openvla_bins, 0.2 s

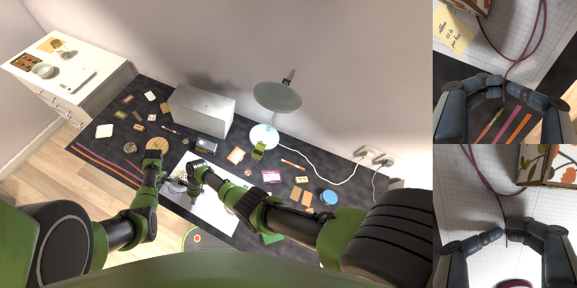R -98 255 1013, 2 39 92, 27 -89 37, 5, tips 0 -11 128, 12 11 131, -12 11 131. L -289 211 1037, 2 40 92, -22 90 -38, 4, tips 0 11 128, 12 -11 131, -12 -11 131. Base. Head 0 62. Camera 1015, 0 -47 -88

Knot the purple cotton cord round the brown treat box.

128 130 127 128 128 128 0 128 131 128 128 125 128 128 125 128 127 130 126 128 128 128 0 128 125 128 128 131 128 128 131 128 128 128 128 128 128
